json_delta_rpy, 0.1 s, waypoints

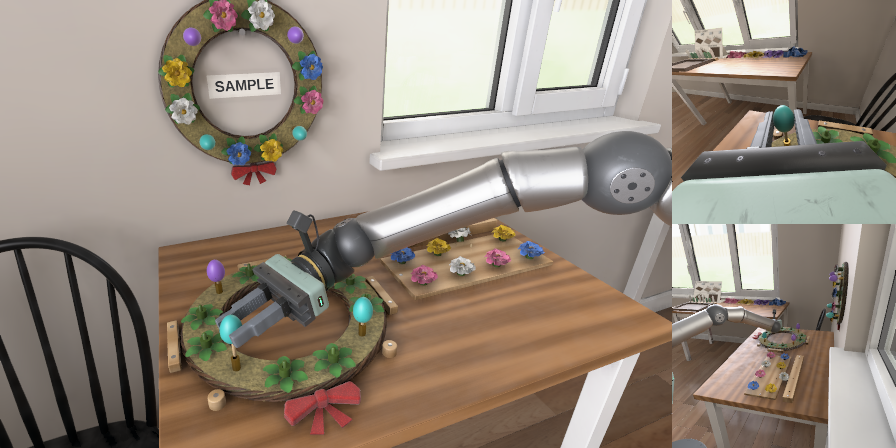R 802 335 89, 34 91 -22, 94 -35 -1, 28. Base. Camera 483 645 454, 42 -79 -45, -88 -47 0

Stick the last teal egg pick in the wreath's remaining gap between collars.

{"arm": {"position": {"x": 0.2, "y": -0.4, "z": -7.8}, "rotation": {"roll": -0.6, "pitch": 0.2, "yaw": 0.3}, "grip": 0.00}, "base": {"forward": -0.1, "left": -0.1, "turn_left": 0.0}}
